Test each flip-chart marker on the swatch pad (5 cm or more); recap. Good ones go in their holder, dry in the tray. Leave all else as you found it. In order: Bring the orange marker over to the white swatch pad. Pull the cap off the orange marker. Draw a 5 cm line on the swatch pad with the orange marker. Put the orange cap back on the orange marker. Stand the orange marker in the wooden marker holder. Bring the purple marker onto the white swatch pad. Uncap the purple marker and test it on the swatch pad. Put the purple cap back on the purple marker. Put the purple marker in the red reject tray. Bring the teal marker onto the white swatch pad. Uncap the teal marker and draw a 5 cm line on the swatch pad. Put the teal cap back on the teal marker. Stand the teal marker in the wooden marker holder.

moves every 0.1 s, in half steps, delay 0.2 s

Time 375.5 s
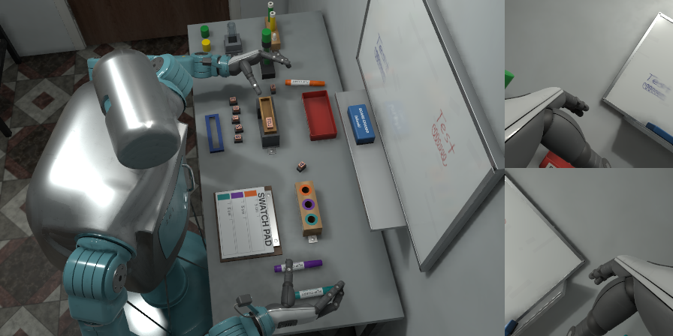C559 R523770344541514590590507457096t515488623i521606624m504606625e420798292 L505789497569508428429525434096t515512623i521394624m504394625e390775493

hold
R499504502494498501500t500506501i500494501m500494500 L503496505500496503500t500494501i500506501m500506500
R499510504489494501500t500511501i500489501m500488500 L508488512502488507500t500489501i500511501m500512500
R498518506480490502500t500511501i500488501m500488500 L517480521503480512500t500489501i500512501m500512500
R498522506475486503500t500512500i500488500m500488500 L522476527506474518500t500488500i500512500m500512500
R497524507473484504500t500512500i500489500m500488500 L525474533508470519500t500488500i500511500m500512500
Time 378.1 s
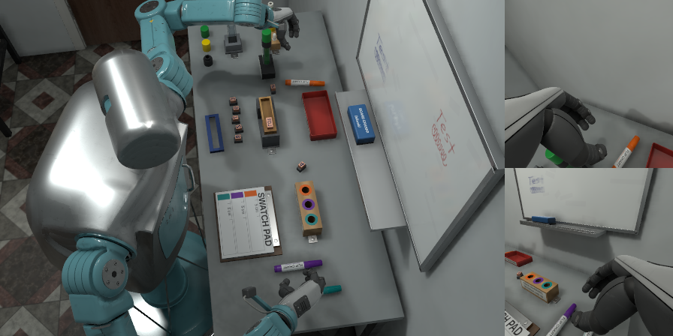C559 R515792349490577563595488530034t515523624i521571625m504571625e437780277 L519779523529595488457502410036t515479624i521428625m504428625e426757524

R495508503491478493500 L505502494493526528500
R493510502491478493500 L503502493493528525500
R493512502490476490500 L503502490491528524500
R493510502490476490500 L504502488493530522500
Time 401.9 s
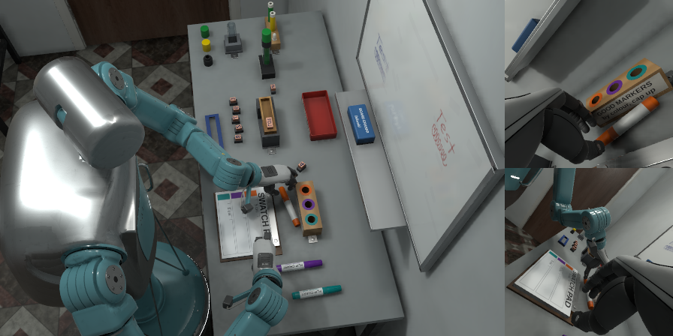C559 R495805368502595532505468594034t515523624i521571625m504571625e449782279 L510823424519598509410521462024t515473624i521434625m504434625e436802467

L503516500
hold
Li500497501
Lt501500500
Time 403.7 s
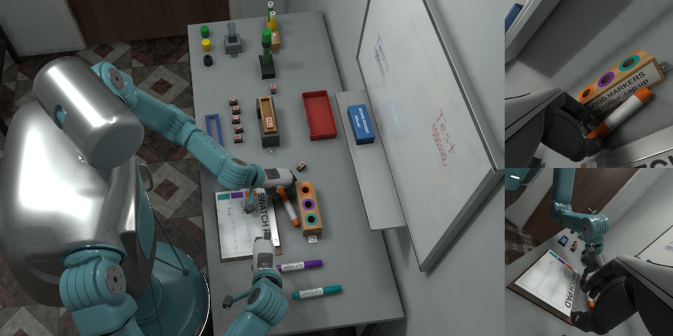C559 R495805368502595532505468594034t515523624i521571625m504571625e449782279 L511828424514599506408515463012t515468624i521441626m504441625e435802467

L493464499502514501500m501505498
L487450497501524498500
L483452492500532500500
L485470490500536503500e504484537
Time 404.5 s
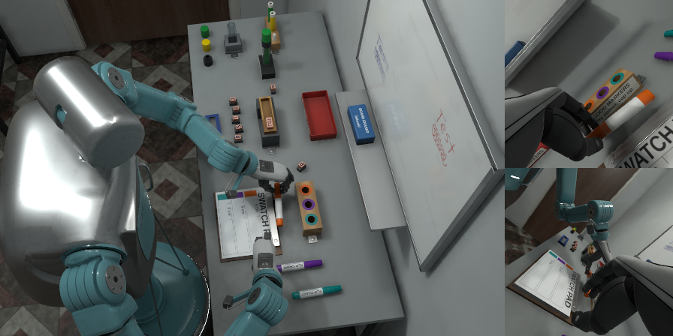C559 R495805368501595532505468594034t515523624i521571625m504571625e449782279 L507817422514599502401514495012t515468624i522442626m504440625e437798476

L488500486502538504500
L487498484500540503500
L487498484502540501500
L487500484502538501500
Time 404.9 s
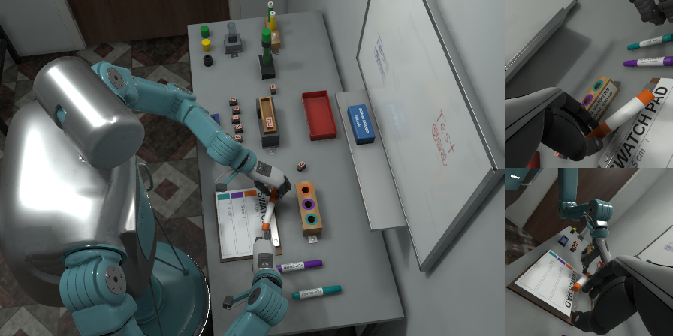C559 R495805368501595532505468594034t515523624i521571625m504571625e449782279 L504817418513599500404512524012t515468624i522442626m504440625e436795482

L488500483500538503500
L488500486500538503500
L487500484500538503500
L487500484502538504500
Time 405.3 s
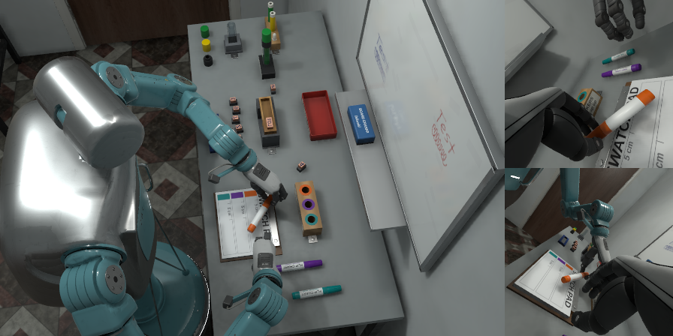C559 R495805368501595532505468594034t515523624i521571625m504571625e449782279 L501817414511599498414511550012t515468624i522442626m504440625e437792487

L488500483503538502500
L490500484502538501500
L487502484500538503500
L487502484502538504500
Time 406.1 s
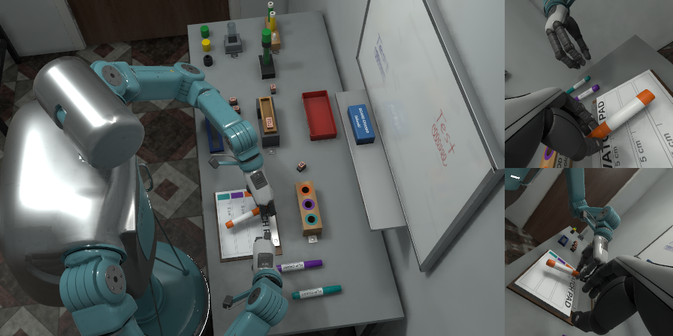C559 R495805368501595532505468594034t515523624i521571625m504571625e449782279 L495818407505600496455506589012t515468624i522442626m504440625e444784490

L488502483502538504500
L488502483502538504500
L488504483502538501500
L488514486502536501500
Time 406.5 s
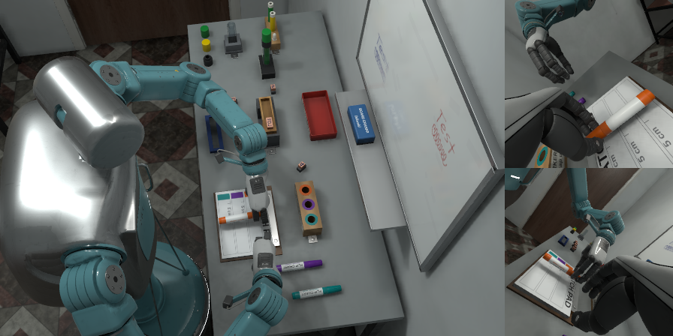C559 R495805368501595532505468594034t515523624i521571625m504571625e449782279 L493818404502600496481504598012t515468624i522442626m504440625e449782488

L490526487502530501500
L493530492502516501500
L498528499502506501500
L500518500
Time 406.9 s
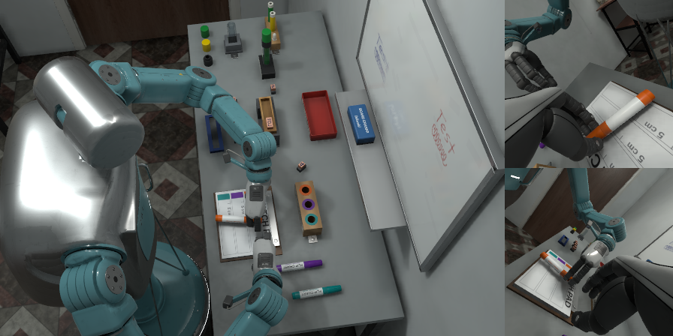C559 R495805368501595532505468594034t515523624i521571625m504571625e449782279 L490822401501600497505503600012t515468624i522442626m504440625e453781484

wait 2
Lt501492498i499506498m500502499
L500502500t500499500i500499500m500499500
Lt500501500
Lt500501500i500498500m500498500
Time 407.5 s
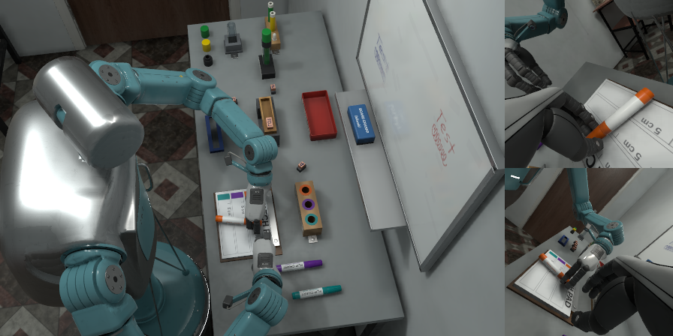C559 R495805368502595532505468594034t515523624i521571625m504571625e449782279 L490824401500600497506503600013t515469624i522442626m504440625e452782483

Lt500502500i500498500m500498500
L497500500t500502500i500497500m500497500
L488498503t500506500i500491500m500493500
R500500503 L478498505500502500500t500504500
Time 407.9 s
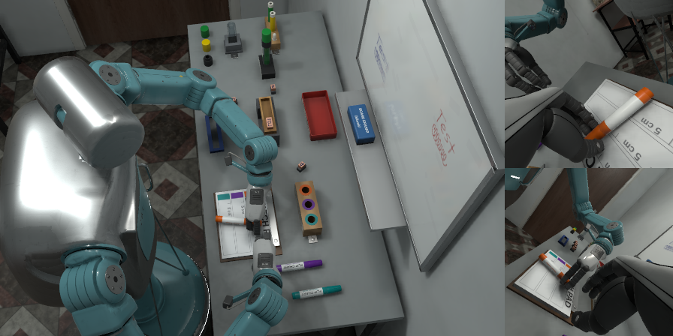C559 R495805368501595532505468594034t515523624i521571625m504571625e449782279 L490824401500600497506503600018t515471624i522439626m504438626e452782483

R498506519494502501500 L468498505500504500500t501502500i499495500
R493512541489502501500 L463500504500504500500
R487520564482502501500 L461500504500504500500i499500499
R485526583479504501500 L461502504499506502500
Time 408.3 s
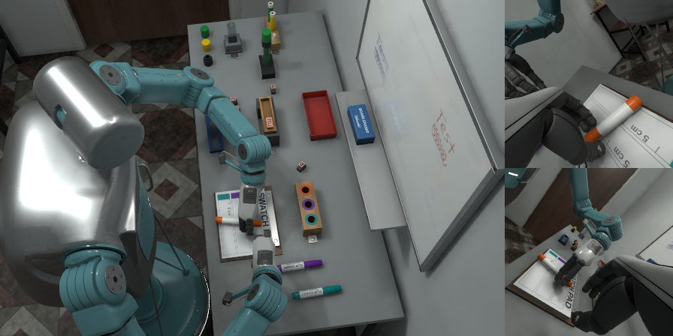C559 R495806371501595530506470595034t515523624i521571625m504571625e450782280 L485824401500600497508503600029t515475624i522431626m504432626e451783485

R485528593476506501500 L468504505
R485530593475506503500 L476506504500502500500
R487532584479504501500
R491538569483504499500
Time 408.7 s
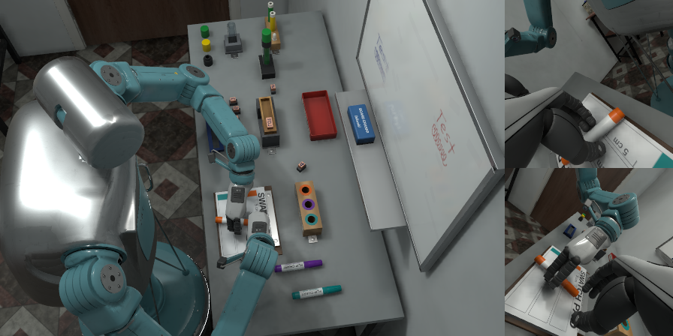C559 R492811388501599514509486599034t515523624i521571625m504571625e459787294 L477825402500600497511503599029t515475624i521431625m504432626e447784488

R497544546490502500500
R500548526 Lt501500500
R500540510
R500528503
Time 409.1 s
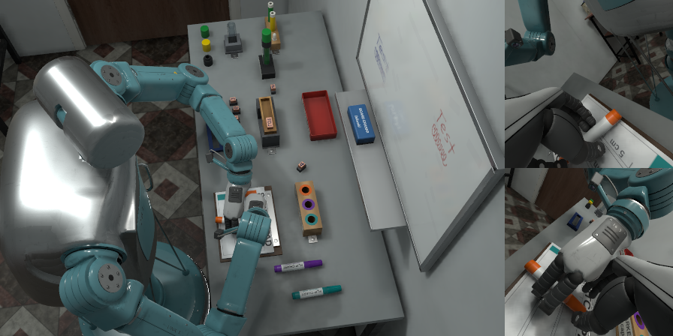C559 R490820400500600503511497599034t515523624i521571625m504571625e465791310 L477825403500600497511503599028t514475624i521431625m504432626e446784488

R500514500
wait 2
Lt501495500i500504500m500506499
hold
Li500504500m500505500
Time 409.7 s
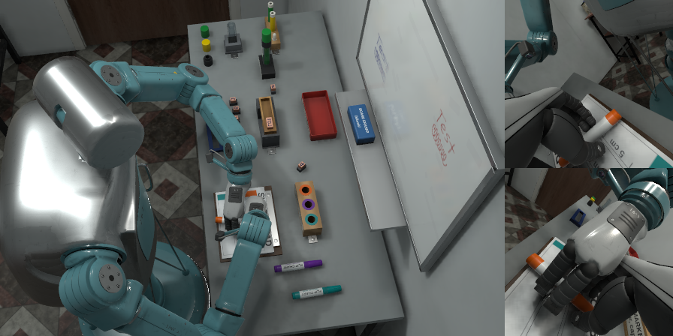C559 R490825401500600503511497599034t515522624i521571625m504571625e463793311 L477825403500600497511503599028t514475624i521431625m504432626e446784488

Lt500495500i500504500m500504500
Rt500500501 Li500504500m500504500
Lt500495500i500504500m500505500
Lt500499500i500504500m500499500
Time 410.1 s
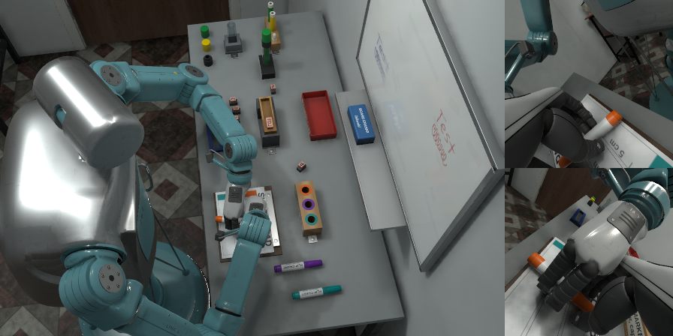C559 R490825401500600503511497599034t515522624i521571625m504571625e463793311 L476825403500600497511503599019t515471624i521436625m504438625e446784489

Li500504500m500499500
Lt501494498i500501499m500502499
Lt501488497i500504498m500505499
Rt500504500i500497500m500498500 Lt502482495i500508497m500506498
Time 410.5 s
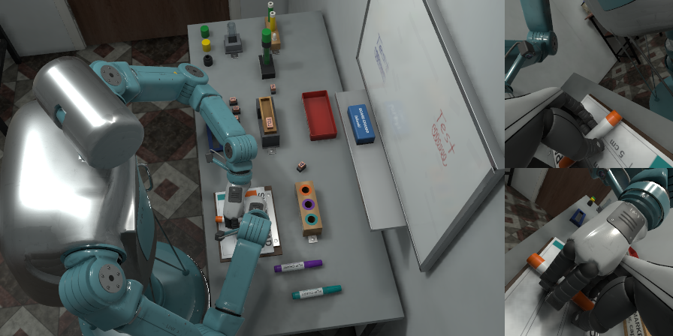C559 R490825401500600503511497599034t515523625i521571625m504571625e463793311 L476825403500600497511503599017t515471625i521440626m504439625e446784488

R500504500500498500500t500507499i500495500m500495500 L500502500t502482495i500510497m500506498
R500502500500496500500i500495500 Lt501484495
Rt500507499i500495500m500495500
Ri500495500m500495500
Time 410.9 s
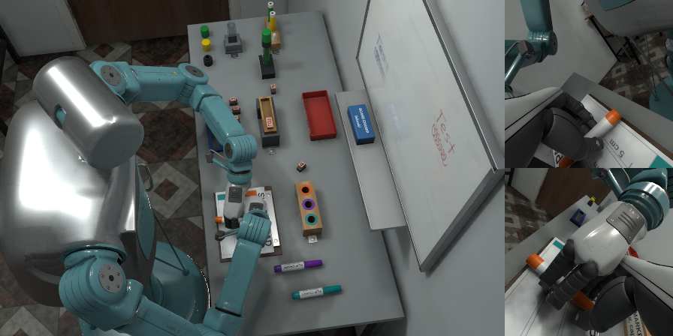C559 R490825401500600503511497599031t515524625i521568625m504569625e463793311 L476825403500600497511503599014t515468624i521440625m504440625e446784489

Rt500503500i500495500m500495500 Lm500507497
Rt500503500i500495500m500495500
Rt500503500i500499500m500495500
Rt500501500m500495500
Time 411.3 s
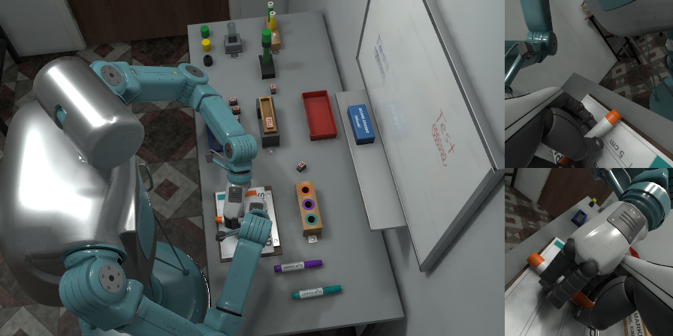C559 R490825401500600503510497599018t515530624i521563626m504563625e464792311 L476825403500600497511503599013t515468624i522440625m504440626e446784489

Rt500505499i500495498m500499499
Rt501510497i500491497m500498498
R500500500t501517494i499488496m500496497 L500500500t502481494i499511496m501508497
R500492500t502524490i499483493m500492496 L500494500t503474490i498516493m501510495
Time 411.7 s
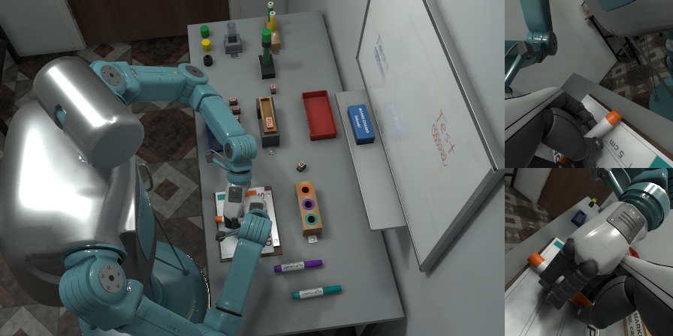C559 R490825401500600503510497599015t515531624i521561626m504560626e464792311 L476825403500600497511503599013t515468624i522440625m504440626e446784489

R500484500t502524490 L500486500m501511495e509490505
R502478501i499482493m501491496 L500480500t503473489i499517493m500511495
R503478500 L499480502
R506482499 L496484499
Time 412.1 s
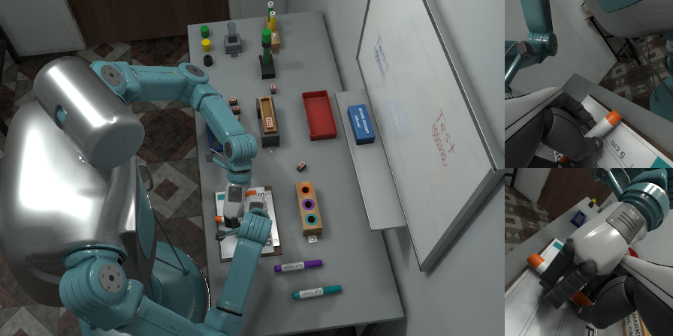C559 R490823401500600503510497599012t515534623i521560625m504560625e464792311 L476823403500600497511503599013t515468624i520440625m505440625e447783489

R508488499501500498500 L493490499499500502500
R511492499 L490496500
R514494498 L487500500500502503500
R515496497500500497500 L483502499
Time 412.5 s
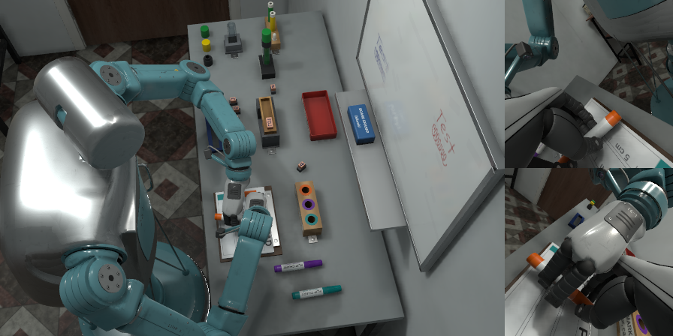C559 R491820401500600503509497600012t516533623i521560625m505560625e466791312 L476820403500600497511503599013t514468624i521440625m504440625e448781490

R518496497 L481502498
L494502501499500502500
hold
L500500500
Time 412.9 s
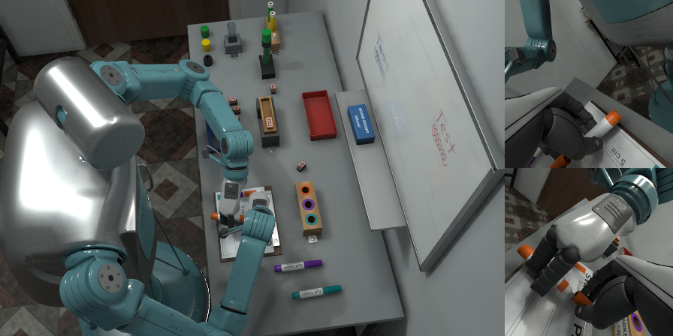C559 R493819401501600503509497600012t516533623i521560625m505560625e467790312 L474820403499600497512503599013t515468624i521440625m504440625e447782490

hold
R501500498t502522492i499483494m500493497 Lt504475490i499515494
R510498490504500501500t502520493i499485495 L493494505499498504500t503478492i499513495m501510496
R519494477509500502500t501518494i499486495m500494498 L488488511497496510500t503479493i499512496m500509496
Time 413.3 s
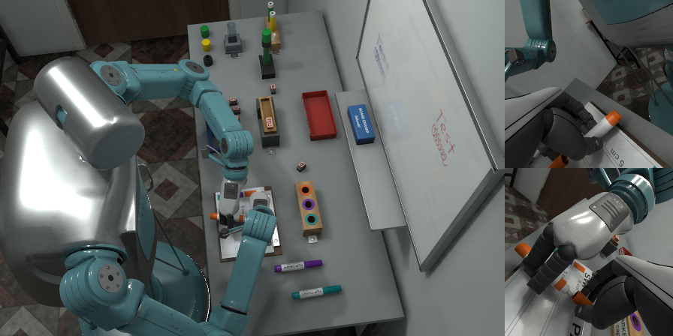C559 R493819401502600503509497600012t516533623i521560625m505560625e467790312 L473820403498600497512504599013t515468624i521440625m504440625e447782490

R514490447517500501500t501517494i499488495 L495486519495494519500t502481494
R507486424524500499500t501516495m500495498 L507488523492494529500t502482494i500512496m500508497
R503484413527500498500t502516495i500489496 L514488524490492535500i500511496
R502486417525500497500t502515495 L516490525490492535500t501482494m501507497
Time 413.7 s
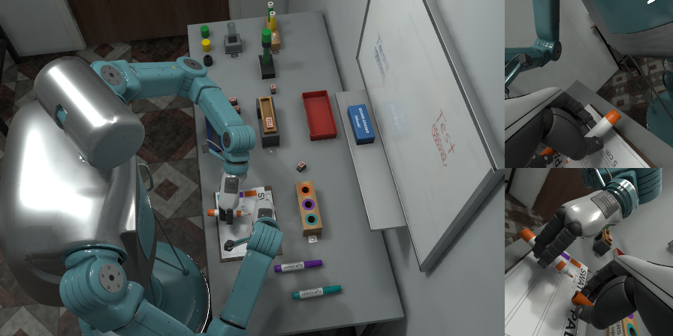C559 R496817393501599512509487599012t515532624i521559625m505560625e464790305 L472817406488599494508507599013t515468624i520440625m504441625e446781492

R502490437520500498500i500490497m500496498 L513490526490492535500t501483495
R501494457514500498500 L513492526491492537500
R501496480 L516492525493492535500
L514492524493492535500t501483495i500509497
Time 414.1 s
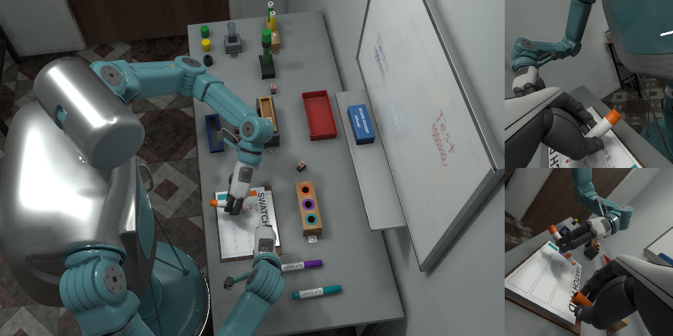C559 R497814379503596529509471595013t515532624i522559625m505560625e453787287 L474815411463592484499516599013t515469625i521440625m504440625e445781493

L513492526490492535500
L513494526490492535500
L513494526491492534500
L513494523492492532500
